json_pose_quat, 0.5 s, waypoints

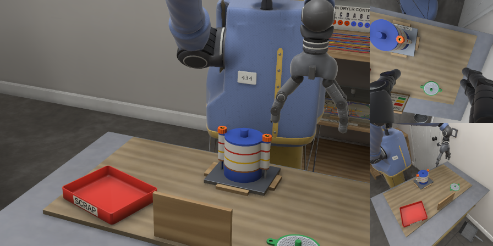R 675 150 261, 0 0 -100, 10 99 0, 146, tips 0 -85 177, 15 83 179, -15 83 179. Base. Camera 2094 104 874, -90 -17 -41, -18 98 -1
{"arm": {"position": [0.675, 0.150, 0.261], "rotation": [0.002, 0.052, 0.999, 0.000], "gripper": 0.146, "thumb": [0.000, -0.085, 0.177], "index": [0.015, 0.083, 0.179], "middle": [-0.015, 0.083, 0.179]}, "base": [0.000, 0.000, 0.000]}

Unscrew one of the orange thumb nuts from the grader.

{"arm": {"position": [0.659, 0.101, 0.231], "rotation": [0.004, 0.442, 0.897, 0.000], "gripper": 0.112, "thumb": [0.000, -0.070, 0.177], "index": [0.015, 0.061, 0.178], "middle": [-0.015, 0.061, 0.178]}}
